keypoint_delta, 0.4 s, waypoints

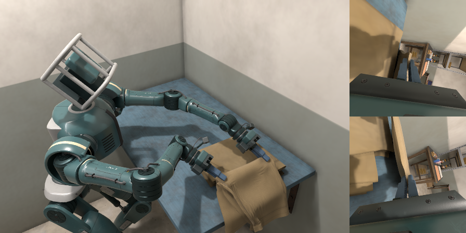R 137 816 789, 78 45 -43, 24 -86 -45, 5. L 324 818 886, 67 50 -55, 25 -85 -47, 6. Base. Camera 917, -3 56 83, 100 5 0

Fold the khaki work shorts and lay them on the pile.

R500500500501495498498504503 L500500500498504503502494498 B497505500
